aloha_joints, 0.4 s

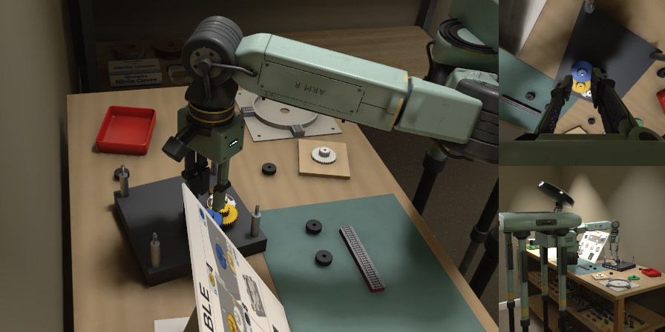R joints -64 111 84 88 69 96 -63, 738 153 116, 0 0 -100, 60 -80 0, 31. Torso joints 580. Base. Camera 883 787 703, -24 -74 -63, -97 25 7
[-1.112, 1.936, 1.464, 1.540, 1.206, 1.681, -1.107, 0.26, 0.580, 0.000, 0.000, 0.000]

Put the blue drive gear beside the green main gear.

[-1.122, 1.896, 1.502, 1.588, 1.243, 1.630, -1.125, 0.26, 0.580, 0.000, 0.000, 0.000]
